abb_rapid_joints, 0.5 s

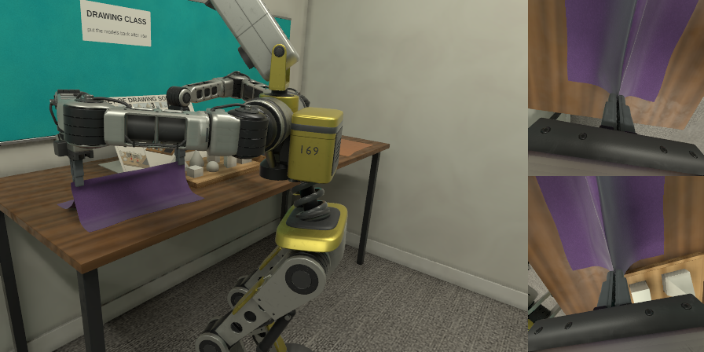R joints 102 34 -99 112 98 -84 11, 389 -98 99, 0 0 -100, 91 -42 0, 2. L joints 94 36 -93 80 93 -90 -71, 525 198 98, 0 0 -100, -91 41 0, 2. Torso joints 331. Base. Camera -211 939 437, 27 -91 -31, -95 -30 5
T_ROB_R: MoveAbsJ [101.5,34.0,-98.9,111.6,98.1,-84.3,11.0], vmax, fine, tool0;
T_ROB_R: g_MoveTo 2.2;
T_ROB_L: MoveAbsJ [94.5,36.1,-92.8,79.6,93.5,-90.5,-70.9], vmax, fine, tool0;
T_ROB_L: g_MoveTo 2.1;
Set_torso [331.3];
Set_base [0.0,0.0,0.0];

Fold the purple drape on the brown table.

T_ROB_R: MoveAbsJ [109.6,33.6,-92.5,102.1,107.9,-94.8,3.4], vmax, fine, tool0;
T_ROB_R: g_MoveTo 4.3;
T_ROB_L: MoveAbsJ [103.5,28.0,-90.9,65.4,98.6,-100.1,-76.4], vmax, fine, tool0;
T_ROB_L: g_MoveTo 3.0;
Set_torso [329.5];
Set_base [-0.2,0.0,0.0];
